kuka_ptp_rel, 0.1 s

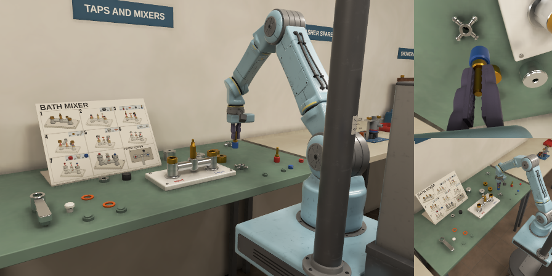R joints 14 33 3 98 -17 57 -15, 573 -105 137, 0 0 -100, 17 98 1, 9. Torso joints 531. Base. Camera -388 697 397, 80 -56 -21, -57 -82 1

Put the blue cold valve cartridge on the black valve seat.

PTP_REL {A1 -2.21, A2 -0.59, A3 0.09, A4 -0.18, A5 -0.28, A6 0.91, A7 2.01}
GRIP(0.0)
